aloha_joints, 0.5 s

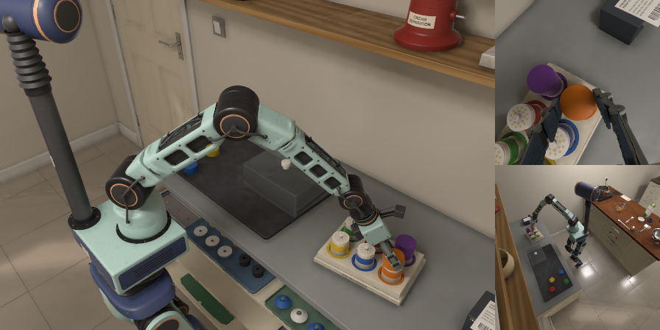R joints 55 47 11 91 -6 13 -8, 512 -482 930, 40 -29 -87, -59 -81 0, 56. Torso joints 412. Base. Camera -310 -869 1865, 52 62 -59, 75 -66 -5
[0.964, 0.821, 0.196, 1.595, -0.109, 0.228, -0.140, 0.41, 0.412, 0.000, 0.000, 0.000]

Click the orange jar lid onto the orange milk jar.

[0.938, 0.898, 0.194, 1.418, -0.160, 0.464, -0.088, 0.34, 0.412, 0.000, 0.000, 0.000]
